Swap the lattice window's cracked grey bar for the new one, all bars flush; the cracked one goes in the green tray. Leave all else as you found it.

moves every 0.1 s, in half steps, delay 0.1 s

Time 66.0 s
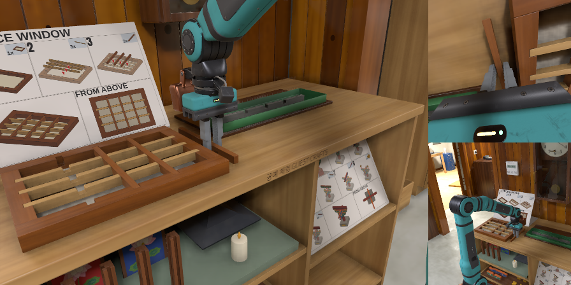C523 R496576421500600500419500441011

R502498499
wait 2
R502490499
R502480499
R502464499
R501450497
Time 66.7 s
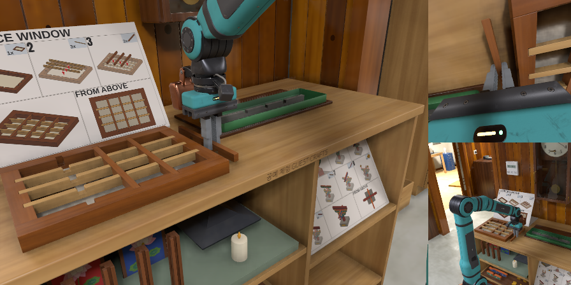C523 R496574421500600500419500441011

R488438489
R471432478501500502500
R443442456
R416456438
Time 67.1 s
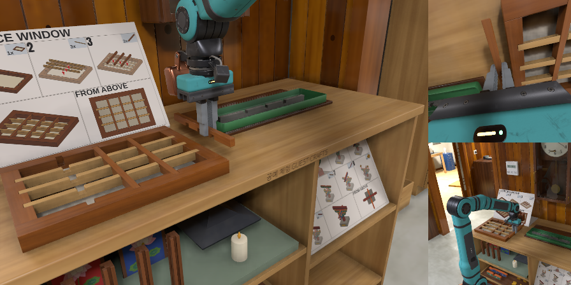C523 R490563416500600501419500441011

R399476423
R390488417501500502500
R387496416
R386498414
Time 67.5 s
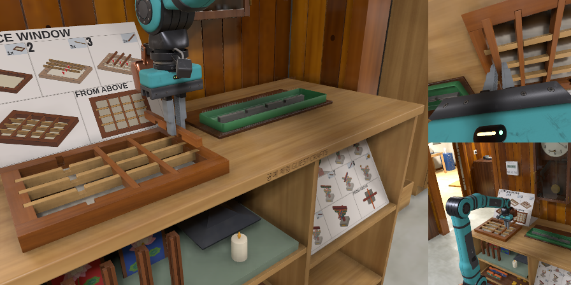C523 R474561404500600502419501441011

R386498414
R386498414499500503500
R387500416
R391504418
